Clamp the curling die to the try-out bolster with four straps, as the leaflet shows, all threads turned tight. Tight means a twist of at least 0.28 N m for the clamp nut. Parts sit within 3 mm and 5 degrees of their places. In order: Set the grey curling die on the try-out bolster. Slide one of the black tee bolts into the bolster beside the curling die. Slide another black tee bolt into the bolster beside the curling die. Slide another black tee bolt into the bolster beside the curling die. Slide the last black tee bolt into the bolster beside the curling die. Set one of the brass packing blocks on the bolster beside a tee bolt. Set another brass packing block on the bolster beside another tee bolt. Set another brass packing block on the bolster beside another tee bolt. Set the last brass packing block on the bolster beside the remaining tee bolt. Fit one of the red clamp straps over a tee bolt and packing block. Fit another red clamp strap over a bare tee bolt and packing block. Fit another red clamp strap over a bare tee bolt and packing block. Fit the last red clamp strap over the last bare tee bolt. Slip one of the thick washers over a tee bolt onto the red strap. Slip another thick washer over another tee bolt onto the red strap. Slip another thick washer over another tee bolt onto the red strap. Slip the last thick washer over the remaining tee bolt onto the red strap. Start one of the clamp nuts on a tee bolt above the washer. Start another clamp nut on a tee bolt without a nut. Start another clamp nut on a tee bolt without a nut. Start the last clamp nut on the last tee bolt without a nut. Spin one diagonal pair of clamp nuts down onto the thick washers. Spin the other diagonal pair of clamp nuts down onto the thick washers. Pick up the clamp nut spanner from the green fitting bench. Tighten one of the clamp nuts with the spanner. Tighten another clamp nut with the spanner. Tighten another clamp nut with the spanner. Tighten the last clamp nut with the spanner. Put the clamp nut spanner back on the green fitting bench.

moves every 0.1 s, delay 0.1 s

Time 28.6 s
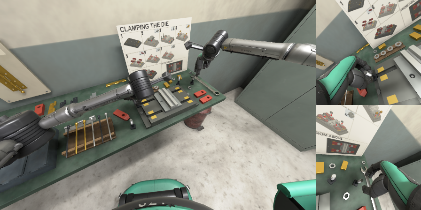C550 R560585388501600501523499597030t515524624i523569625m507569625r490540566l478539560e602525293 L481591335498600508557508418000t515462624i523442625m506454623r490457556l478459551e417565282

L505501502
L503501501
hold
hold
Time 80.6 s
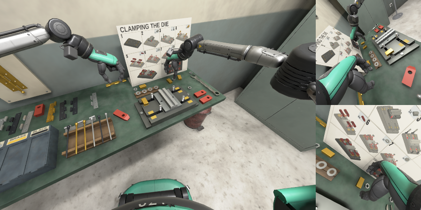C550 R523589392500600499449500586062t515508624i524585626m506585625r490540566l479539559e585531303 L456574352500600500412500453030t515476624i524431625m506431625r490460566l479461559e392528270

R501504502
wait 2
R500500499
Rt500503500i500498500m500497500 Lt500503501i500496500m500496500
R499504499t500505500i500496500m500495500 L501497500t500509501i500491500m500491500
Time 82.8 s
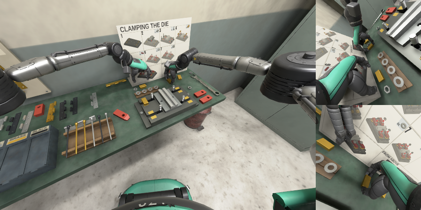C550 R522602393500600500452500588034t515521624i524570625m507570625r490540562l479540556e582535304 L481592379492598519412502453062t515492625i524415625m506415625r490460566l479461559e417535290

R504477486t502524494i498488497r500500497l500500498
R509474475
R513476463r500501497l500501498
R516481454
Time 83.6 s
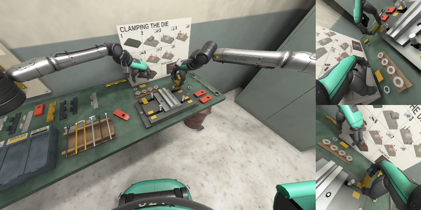C550 R531589369500600501452499588034t515520624i524570625m506570625r490541557l478541552e605526291 L481592379492598519412502453062t515492625i524415625m506415625r490460566l479461559e417535290

R503504492r500502499
R501503497
hold
hold
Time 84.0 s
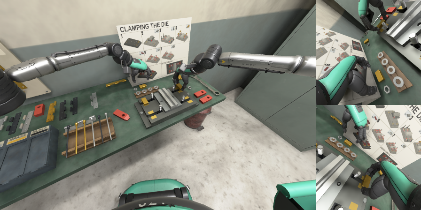C550 R532590364500600500452500588034t515520624i524570625m506570625r490543556l478542551e609527288 L481593379492598519412502453062t515492625i524415625m506415625r490460566l479461559e417535290

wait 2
R500501500
R500504501499500500500
R500507501
R500508501e498500502
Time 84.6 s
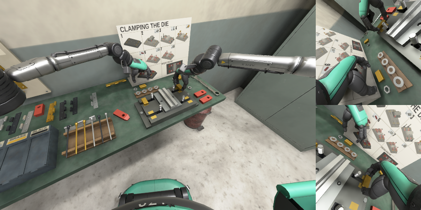C550 R532591364500600499452501588034t515520624i524570625m506570625r490543556l478542551e609527288 L481592379492598519412502453062t515492625i524415625m506415625r490460566l479461559e417535290

R500506500e499499501
R500502500e499500501
Re500501500
hold
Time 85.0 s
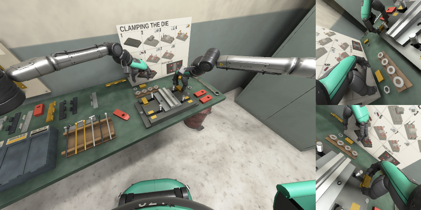C550 R532593364500600499452501588034t515520624i524570625m506570625r490543556l478542551e608527289 L481592379492598519412502453062t515492625i524415625m506415625r490460566l479461559e417535290

hold
R500500500
Rt501518496i499491498m500492498 L500500500t500498500i500503500m500503500
Rt500506499i500497499m500497499 L501503499t500496500i500505500m500505500
Rt500499500i500501500m500501500 L501508498t500496500i500505500m500505500
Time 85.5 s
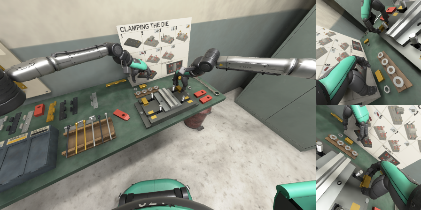C550 R532593364500600499452501588035t515520624i524570625m506570625r490543556l478542551e608527289 L481593379492598519412502453060t515491625i524416625m506416625r490460566l479461559e417535290

Rt500499500i500501500m500501500 L502515497t500496500i500505500m500505500
R500498500t500499500i500502500m500502500 L502520497t500496500i500505500m500505500
R500493500t500498500i500503500m500503500 L502521497500499500500t500496500i500505500m500505500
R500486500t500495500i500507500m500507500r500499501l500499501 L502517498t500496500i500505500m500505500
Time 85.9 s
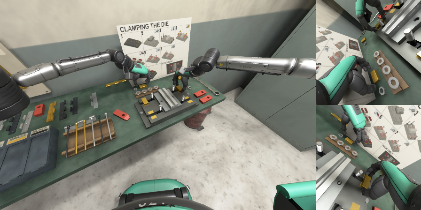C550 R532593364500600499452501588039t515518624i524572625m506572625r490543556l478542551e608527289 L482599378492598519412502453048t515486625i524423625m506423625r490460566l479461559e417538290

R500479502t500490500i500511500m500511500r500499502l500499504 L501511499t500496500i500505500m500505500
R501476505499501500500t500492500i500511500m500511500r500498506l500499503 L500506499t500496500i500505500m500505500
R504480516499505500500r500499504l501499505 Lt500495500i500505500m500505500
R507488529500508500500r500499507l501499504 Lt500495500i500505500m500505500
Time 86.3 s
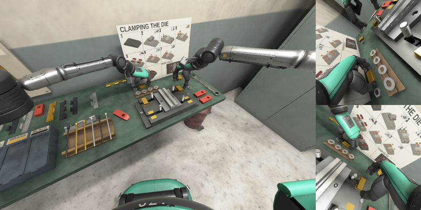C550 R533585366500600499453501588059t515509624i524584625m506583625r490541560l478540554e608525289 L482603378492598520412503453038t515482625i524428626m506429626r490460566l479461559e418540290

R510499543501512500500l501499504e479497517 Lt500500499i500503500m500500499
R512507553501515500500r500499503 Lt501491498i500504499m500504498r500500499
R513511557501516499500r500500502 Lt501482496i499508498m500508497r500500497l500500497
R512513554501515499500l500500501 L499500500t502475494i499512497m500511496
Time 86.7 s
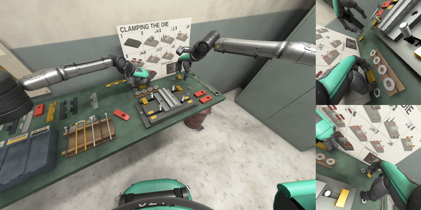C550 R537585385500600499470501595062t515508624i524585625m506585625r490540565l479539559e600524295 L482603378492598520412503453036t515481624i524429626m506430625r490460566l479461559e418540290

R510513545501513499500r500500501 L499496500t501477495m500512496r500500497l501500497
R508512533502510499500 L500489499500499500500i499513497r500500497l501499498
R505510519502506499500 L502477494500496500500l501499498e494482499
R503507509 L504467488500491500500t502477494i498512497r500500497l500500498e490473497
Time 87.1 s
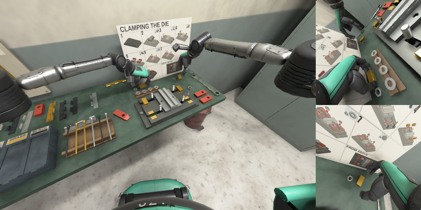C550 R541590401500600499486501599062t515508624i524585625m506585625r490540566l479539560e586529303 L483601377492598519413503452034t515480624i524430625m507430625r490460562l479460555e417539290

R502504502501501500500 L506458480500485500500i498511497l500500498e487463493
L509455472499479500500r500499497l500500498e488461491
L511461465499473500500e492464491
L513473460499468500500r500499498l500499498e498473494
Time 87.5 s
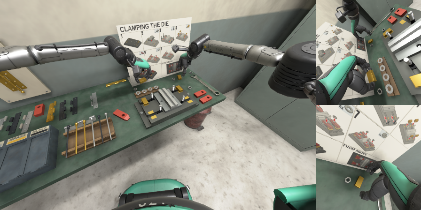C550 R541591403500600500488500599062t515508624i524585625m506585625r490540566l479539560e583530304 L485584368487598517427502432034t515480624i524430625m507430625r490460559l478460553e412525287

L515483454500463500500e507477499
R500500500 L517492448500458500500e518480505
L518499445500455500500r500499499l500499499e530483511
L518501444499455500500e540488515
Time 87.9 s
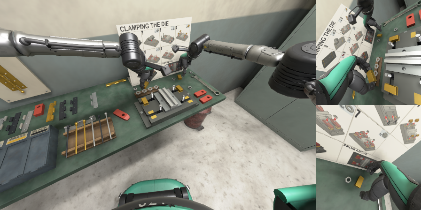C550 R541591403500600500488500599062t515508624i524585625m506585625r490540566l479539560e583531304 L491578348481598508473503404034t515480624i524430625m507430625r490459557l478459551e414515286

L517509447499457501500e544498517
L515516452499461501500r500498499e544505516
L512522462499469501500
L508524473499478501500
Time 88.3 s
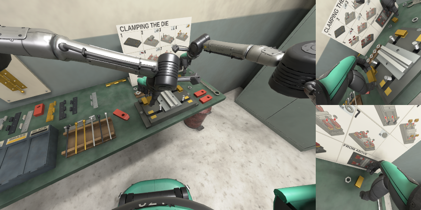C550 R541591403500600500488500599062t515508624i524585625m506585625r490540566l479539560e583530304 L497582327480598497531504405034t515480624i524430625m507430625r490457556l478458551e430513292

L505522483498487501500
L503515491499494500500
L501508497499498500500
hold
